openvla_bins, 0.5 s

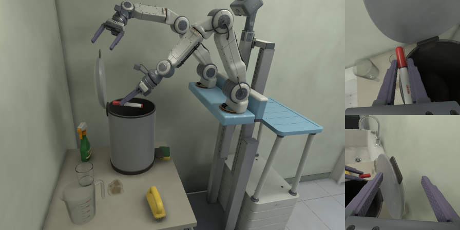R -317 -324 971, -36 83 -42, -93 -37 6, 80. L -224 -60 966, -80 56 23, -1 -39 92, 19. Camera 792, 6 -90 -43

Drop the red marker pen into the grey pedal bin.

173 94 170 108 173 106 255 130 147 203 132 169 134 0
